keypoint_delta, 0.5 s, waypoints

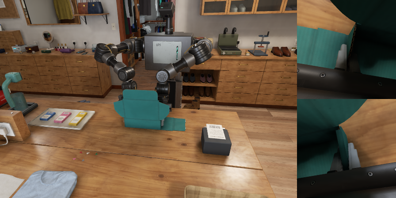R -153 613 911, -10 84 -53, -98 0 19, 10. L 54 620 877, -9 86 -50, -98 0 17, 2. Base. Camera 638, -2 46 89, 100 3 0

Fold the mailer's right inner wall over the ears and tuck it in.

R499523500514493486486493491 L498517498479499503523499495 B500500500
